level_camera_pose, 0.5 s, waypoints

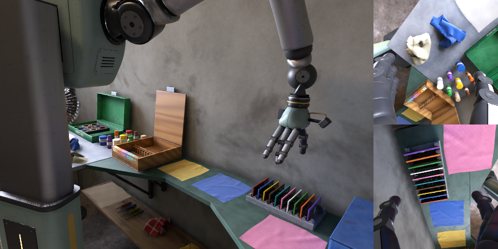R 326 254 686, 0 100 0, -79 0 -61, 122, tips 0 -71 145, 23 102 129, 0 69 147, -23 102 129. L -600 151 1177, 0 100 -1, 8 1 100, 126, tips 0 76 145, 23 -74 147, 0 -74 147, -23 -74 147. Base. Camera 454, 1 24 97, 100 -2 0
R581564421500600500421500439122t500500500i500500500m500500500r500500500 L350538544500600499508501600126t500500500i500500500m500500500r500500500 B500500500

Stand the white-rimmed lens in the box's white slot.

R589591422500600500429500429123
